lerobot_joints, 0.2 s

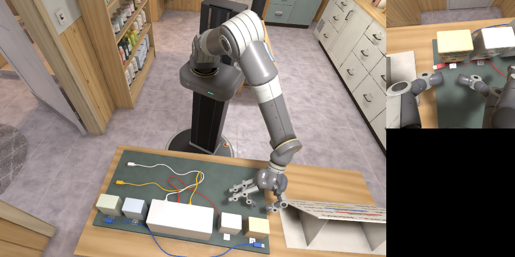R joints -37 51 27 104 101 -48 42, 484 487 89, 54 9 -84, 21 -98 3, 30, tips 0 -28 159, 30 124 157, 0 25 160, -30 125 157. Torso joints 843. Base. Camera 850 355 886, -56 -28 -78, -49 87 4
{"j1.pos": -37.5, "j2.pos": 51.0, "j3.pos": 27.3, "j4.pos": 103.7, "j5.pos": 100.6, "j6.pos": -48.2, "j7.pos": 41.8, "grip.pos": 20, "thumb_x.pos": 0.0, "thumb_y.pos": -27.9, "thumb_z.pos": 158.8, "index_x.pos": 30.3, "index_y.pos": 124.1, "index_z.pos": 157.1, "middle_x.pos": 0.0, "middle_y.pos": 25.3, "middle_z.pos": 160.1, "ring_x.pos": -30.3, "ring_y.pos": 124.7, "ring_z.pos": 156.8, "t1.pos": 843.2, "forward.pos": 0.0, "left.pos": 0.0, "turn_left.pos": 0.0}

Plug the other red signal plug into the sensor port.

{"j1.pos": -37.1, "j2.pos": 52.8, "j3.pos": 27.3, "j4.pos": 101.2, "j5.pos": 101.2, "j6.pos": -47.5, "j7.pos": 40.2, "grip.pos": 22, "thumb_x.pos": 0.0, "thumb_y.pos": -29.9, "thumb_z.pos": 158.9, "index_x.pos": 30.3, "index_y.pos": 124.4, "index_z.pos": 156.8, "middle_x.pos": 0.0, "middle_y.pos": 26.6, "middle_z.pos": 160.1, "ring_x.pos": -30.3, "ring_y.pos": 125.1, "ring_z.pos": 156.7, "t1.pos": 843.2, "forward.pos": 0.0, "left.pos": 0.0, "turn_left.pos": 0.0}
